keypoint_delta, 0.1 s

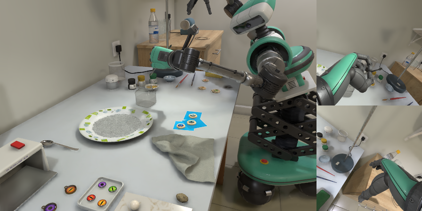R 222 91 1409, 0 100 0, -93 0 37, 96, tips 15 -12 123, 21 106 124, 4 106 125, -13 107 122, -28 104 102. L 12 219 933, 8 38 92, 95 26 -19, 0, tips 19 -37 106, 25 -51 107, 6 -45 63, -10 -43 56, -22 -42 51. Camera 414, -1 42 91, 100 3 0

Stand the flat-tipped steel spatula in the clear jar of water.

R500500500 L488506496482477510480479505t503493497i496505496m500500500r500501500l500500500
